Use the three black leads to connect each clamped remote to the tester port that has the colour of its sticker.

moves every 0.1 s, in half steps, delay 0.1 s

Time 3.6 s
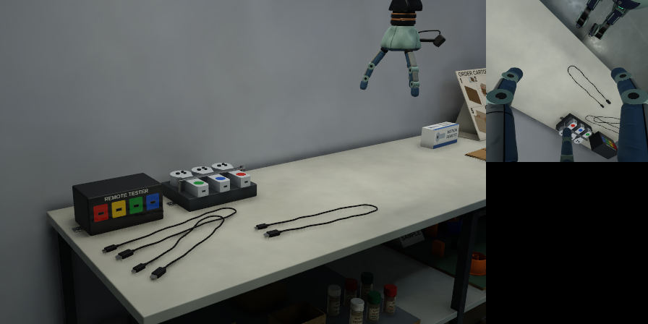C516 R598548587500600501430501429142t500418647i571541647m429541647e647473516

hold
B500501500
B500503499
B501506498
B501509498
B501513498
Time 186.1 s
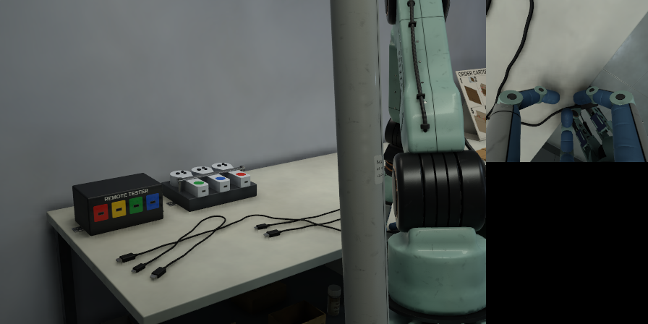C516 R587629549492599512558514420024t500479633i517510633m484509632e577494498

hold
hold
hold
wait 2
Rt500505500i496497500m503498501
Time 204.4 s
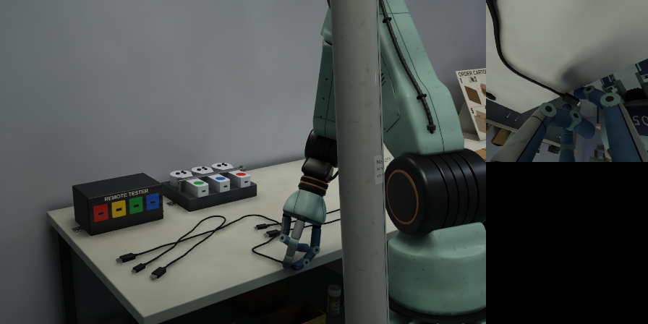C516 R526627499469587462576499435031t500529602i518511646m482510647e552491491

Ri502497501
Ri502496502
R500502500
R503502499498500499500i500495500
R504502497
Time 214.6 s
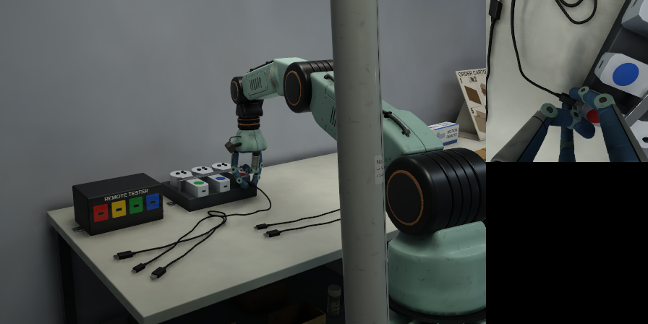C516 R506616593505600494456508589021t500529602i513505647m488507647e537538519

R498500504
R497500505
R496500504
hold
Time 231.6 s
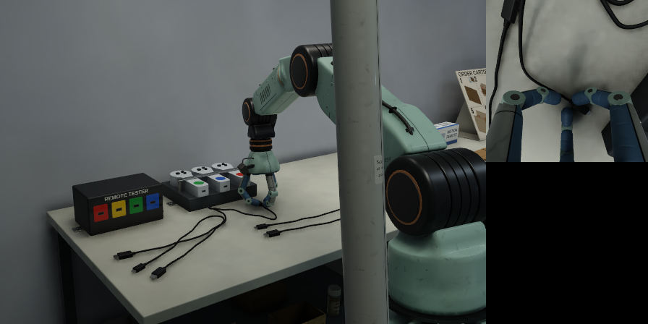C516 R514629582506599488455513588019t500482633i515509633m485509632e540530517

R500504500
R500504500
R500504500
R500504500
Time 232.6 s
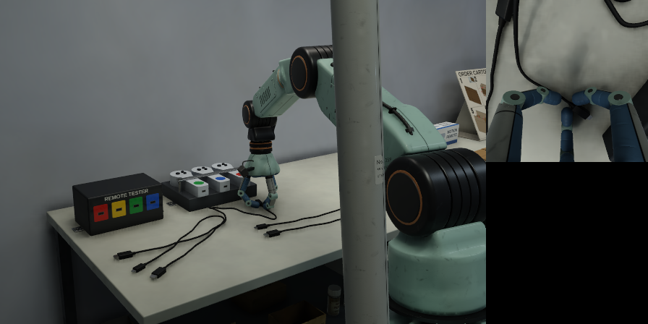C516 R514630583506599488455513588019t500482632i515509632m485509632e540531517

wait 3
Rt500504500i497498500m503499500
Rt500505500i496498500m504498500
Rt500505500i496498500
Rt500504500i496498500m504497500
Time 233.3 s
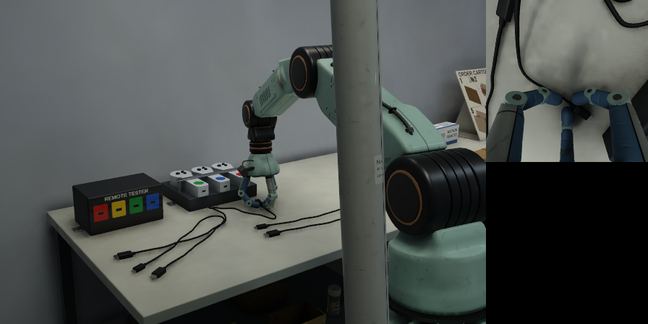C516 R514630583506599488455513588014t500485632i513508633m487508632e540531517

Rt500504500i496498500m504497500
Rt500504500i496498500m504498500
Rt500504500i496497500m504498500
Rt500504501i496497500m504498500
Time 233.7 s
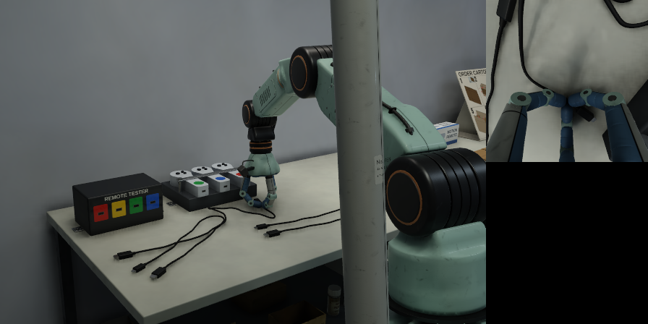C516 R514630582506599488455513588004t500490632i509505633m491505632e540531517

Rt500504501i495497500m504497500
Rt500499500i495497499m505497499
Rt500499499i499499498m506496498
Rt500510493i488493489m512493489
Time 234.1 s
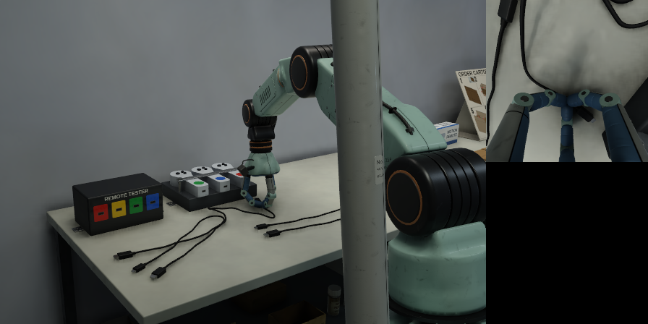C516 R514630583506599488455513588001t500491634i507504635m493504635e540531517

Rt500519486i477487476m522488476
Rt500525478i469484462m529485462
Ri469484462
Rt500523478
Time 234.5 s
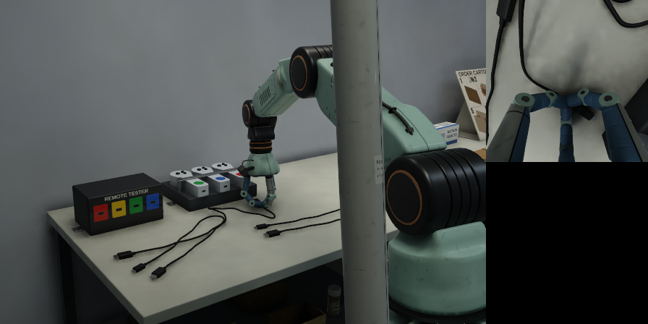C516 R514630583506599488455513588000t500494632i507502633m494502633e540531517

hold
Rm530484462
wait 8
R500498500
R500492500
R500484500i469484461
R500478500
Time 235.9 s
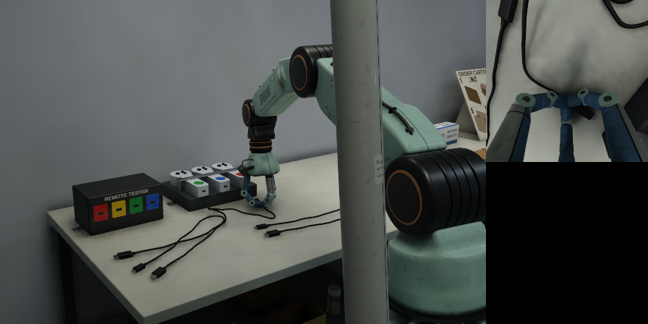C516 R514629583506599488455513588000t500495632i507503633m494503633e540530517

R500472500
R500470500
R500470500
R500472500
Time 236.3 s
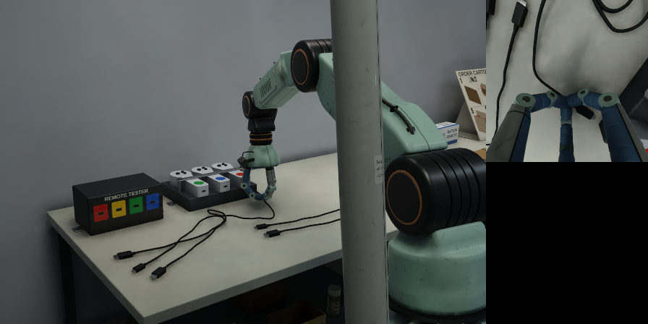C516 R514624582506599488455513588000t500495632i507503633m494503633e540527516

R500478500
R500486500
hold
hold
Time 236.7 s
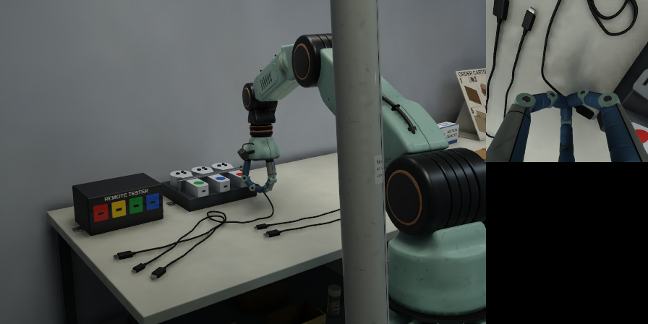C516 R514619583506599488455513588000t500495632i507503633m494503633e541525515

hold
hold
R499500502497498501500
R496498503496496503500
R496498504496494504500
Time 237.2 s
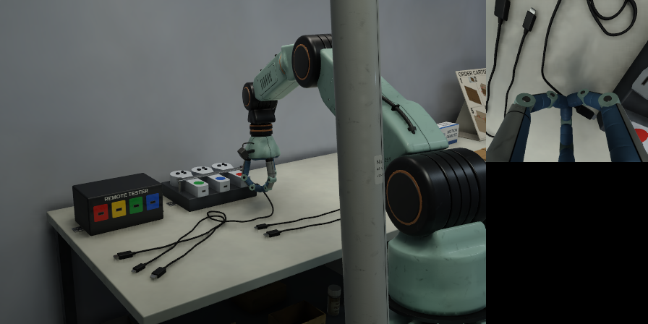C516 R514619583506599487455514588000t500495632i507503633m494503633e541526515

R496498504493492505500
R497498505493492505500
R497498505492492507500
R496498507492490507500
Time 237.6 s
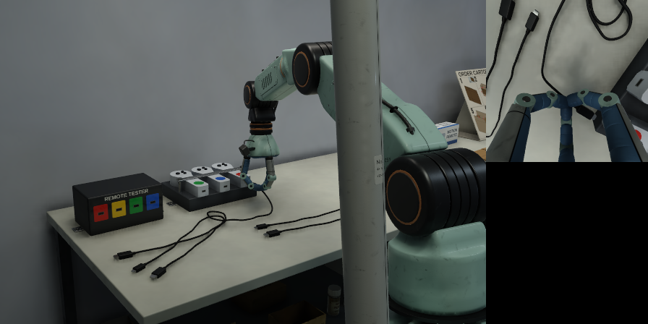C516 R513618583503598483450516585000t500495632i507503633m494502633e541529517

R495500506491490504500
R494498508494492504500
R493498510496496503500
R494500508
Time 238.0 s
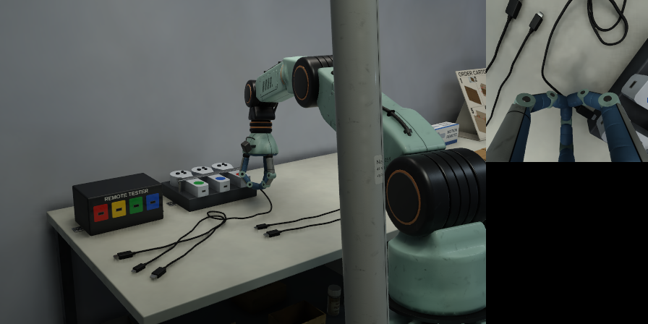C516 R512618585501597477443519580000t500495632i507503633m494502633e542537520

R496500504
R496500503
hold
hold
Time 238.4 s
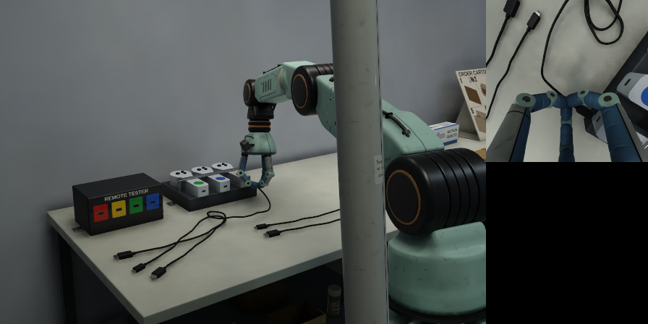C516 R511618586500597477443519580000t500495632i507503633m494502633e541540521

hold
R501500498
R503500495 B502499500
R504500488 B505498500
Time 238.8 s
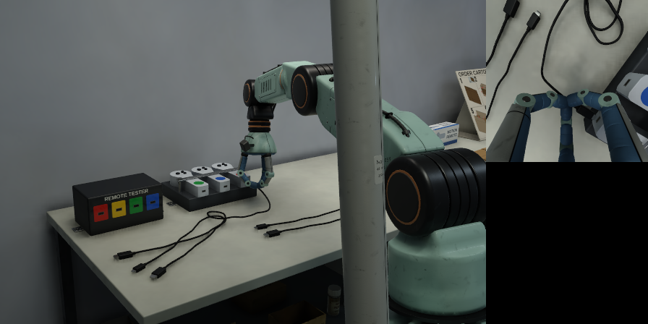C516 R511618586500597477443519580000t500495632i507503633m494502633e541540521

R505500485 B508497500
R505500482 B510497500
R506500479 B512496500
R506500474 B513496500
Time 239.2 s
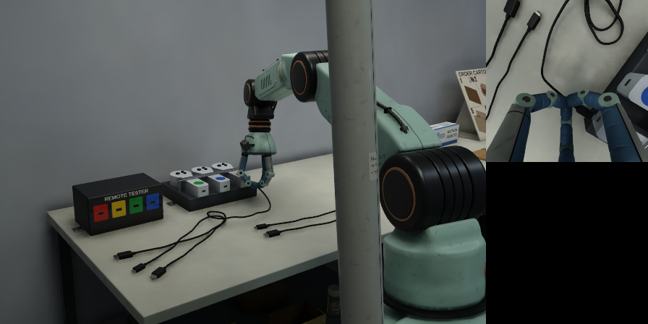C516 R511618586500597477443519580000t500495632i507503633m494502633e541534522

R509500473 B514496500
R509500473 B514495500
R507500472 B514495500
R507500477 B512496500
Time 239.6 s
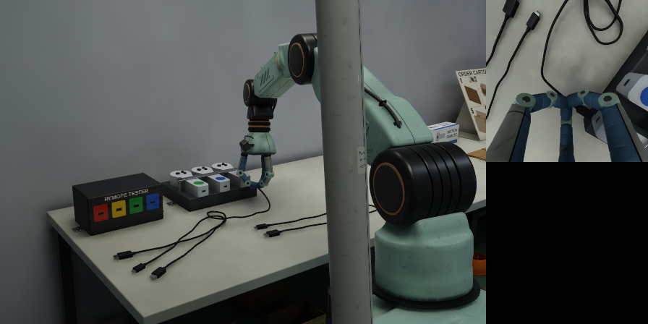C516 R511618586500597477443519580000t500495632i507503633m494502633e539525525

R505498480 B510497500
R505498480 B509497500
R505500487 B507498500
R504502493 B505499500
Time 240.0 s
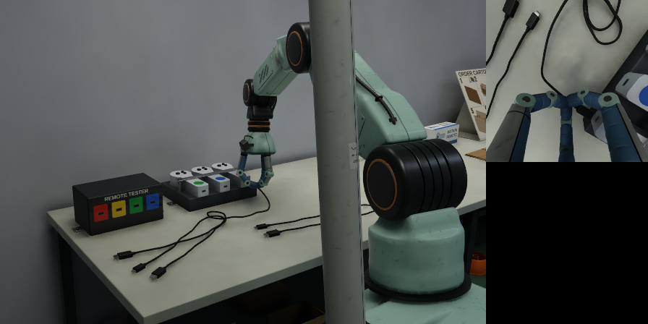C516 R511617586500597477443519580000t500495632i507503633m494502633e538520527

R500500496
hold
R501498498
hold
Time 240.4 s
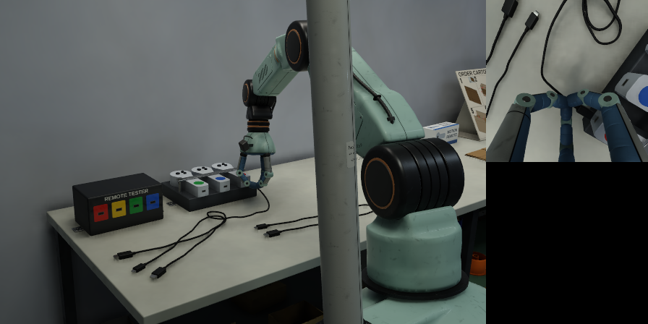C516 R511618586500597477443519580000t500495632i507503633m494502633e538519528

hold
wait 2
R499498502
R498498504
R498500504
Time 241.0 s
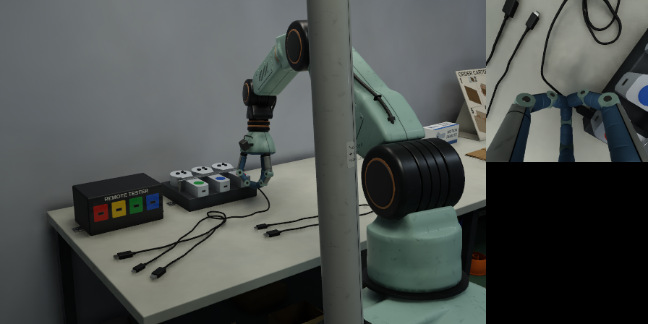C516 R511617586500597477443519580000t500495632i507503633m494502633e538519527

R498500504
R497500505
R496500504
R495500506t500523477
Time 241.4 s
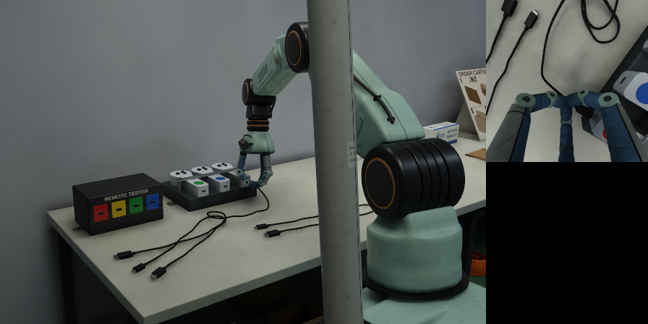C516 R510617587500597477443519580000t500495632i507502633m494502633e538520528

R495500506
R495500506
R495500506
R496500507
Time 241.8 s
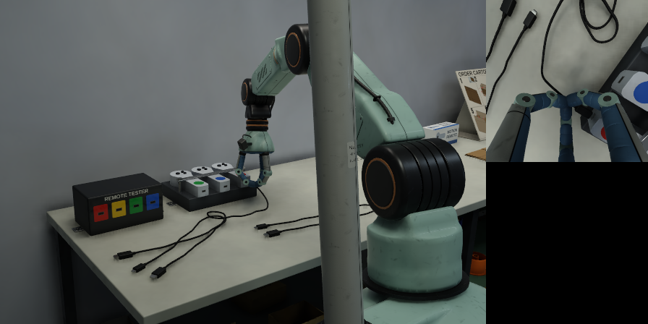C516 R510617588501597477443520580000t500495632i507502633m494502633e538521528

R496500507
hold
hold
R495500506
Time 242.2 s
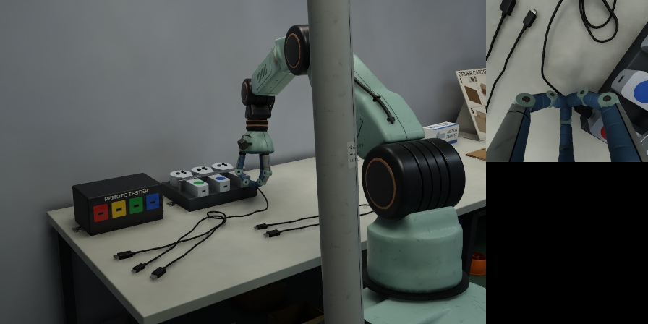C516 R510617588501597477443520580000t500495632i507502633m494502633e538521529

R494500508
R493498510
R493498510
hold
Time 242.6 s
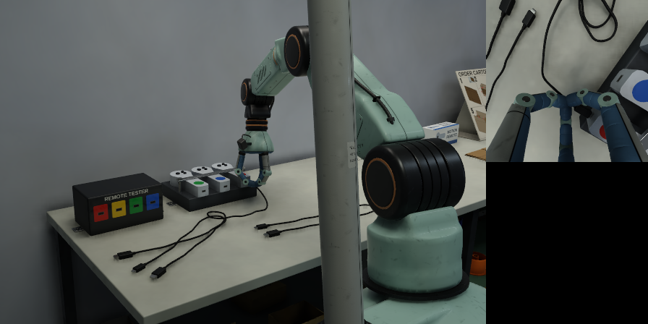C516 R509617588501597476443520580000t500494633i507502633m494502633e537522529

hold
hold
R493500510
R492500512
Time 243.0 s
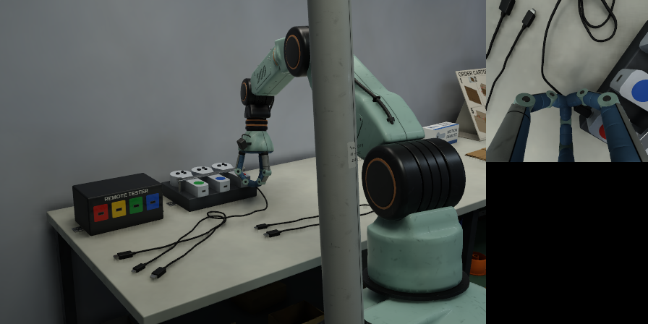C516 R509617588501597476443520580000t500494633i507502633m494501633e537522529

R492500512
R491500513
hold
hold
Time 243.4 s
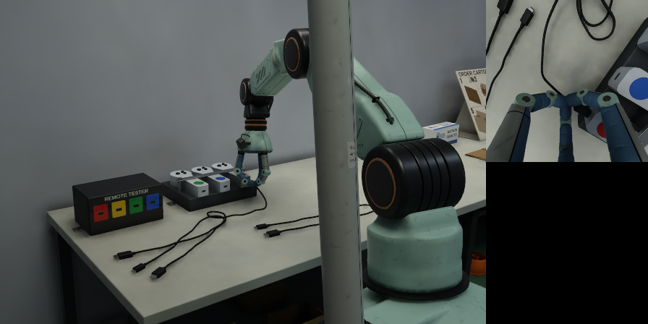C516 R509617589501597476443520580000t500494633i507502634m494501633e537523529

R492498507
hold
Rt500523477i470485462m530485463
R495498506t500516484i476489473m523489474
R496498503t500501495i493498491m506499491
R497500501t500489500i507507498m492507499
R498500499t500488501i510509500m490509500
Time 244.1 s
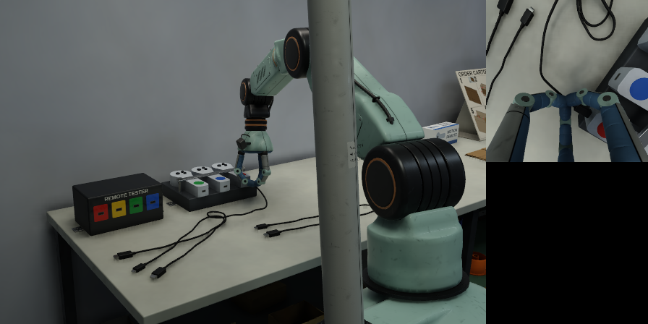C516 R509617589501597477443520580000t500493632i507501633m493500633e537522529

R501498498m490508502
Ri505504502
R501498498t500499500i501501500m499501500
R501498498
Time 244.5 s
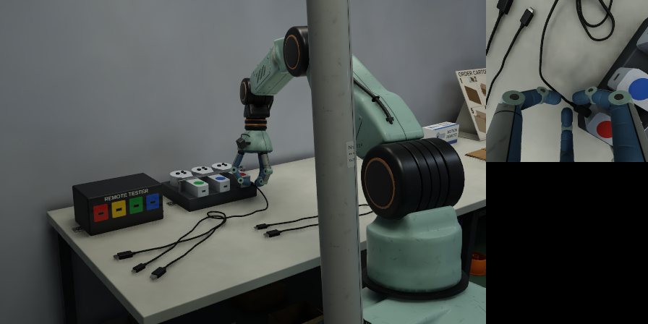C516 R509617589500597477443519580021t500481633i516509633m484509633e537522529

hold
hold
R504480497
R505460494
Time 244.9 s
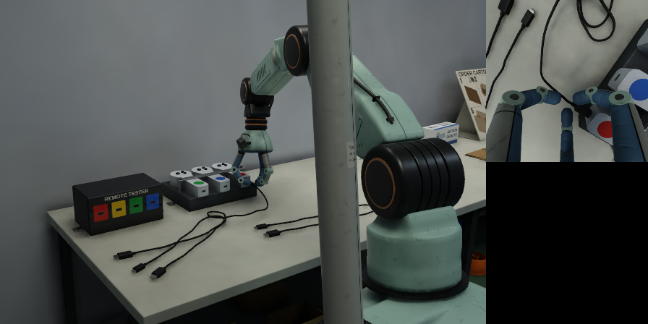C516 R509617589500597477443519580021t500481633i516509632m484509632e537521529

R498442481500496500500
R487434464500490500500
R465442440503476499500
R444458420503464499500
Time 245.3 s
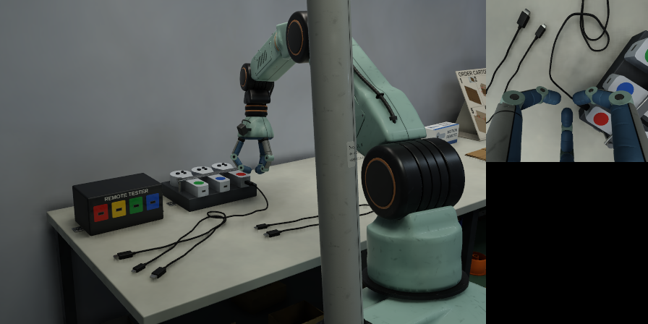C516 R508605585501597477440519578021t500481633i516509632m484509632e538513523

R433472415504460500500
R431484416506460501500
R428490417506456501500
R424494419508452502500
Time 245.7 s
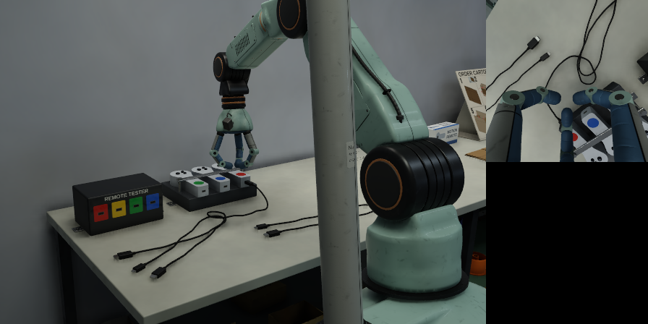C516 R495598567507598483420516558021t500481633i516509632m484509632e532501510

R429500428507450504500
R435504434507448504500
R436508436506448505500
R437510439505448507500
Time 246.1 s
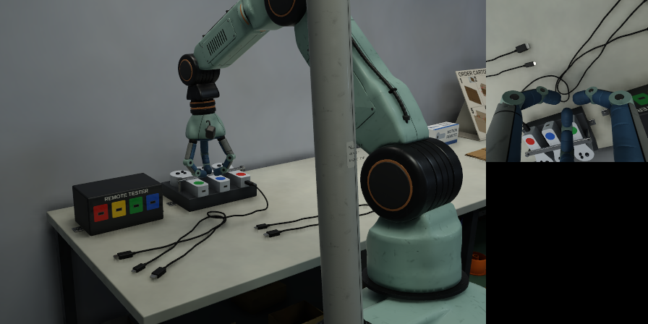C516 R479598550510599492404512524021t500481633i516509632m484509632e526496499

R436518441505448507500
R433526437505448507500
R430534435504454504500
R430542431503458504500
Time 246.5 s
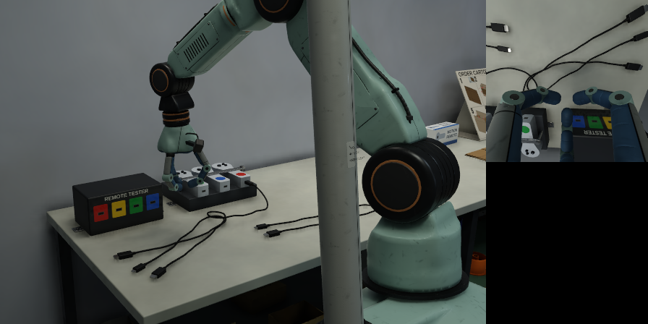C516 R465602537507600500401507485021t500481633i516509632m484509632e521495493

R430552431501464503500
R434558431499472502500
R444556438499480502500
R453552447499486502500
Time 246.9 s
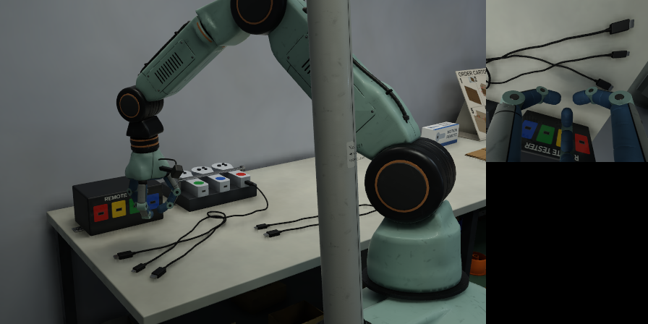C516 R450613522505600503409506459021t500481633i516509632m484509632e511500489

R464542460499490502500
R475530469
R486514484500498500500
R497504496
